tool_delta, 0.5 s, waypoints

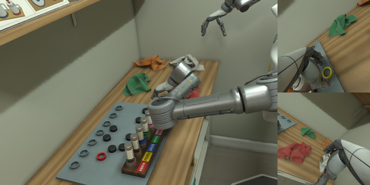R 379 501 1492, 0 100 0, -87 0 49, 104, tips 9 -10 133, 25 112 135, 7 113 135, -11 113 131. L 48 754 1200, 0 100 0, 93 0 -36, 55, tips 13 -15 134, 25 -86 136, 7 -86 135, -11 -43 71. Base. Camera 1602, -6 49 87, 99 12 0

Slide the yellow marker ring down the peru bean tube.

R500500500 L498499500500500500500t500500500i500500500r500500499 B500500500
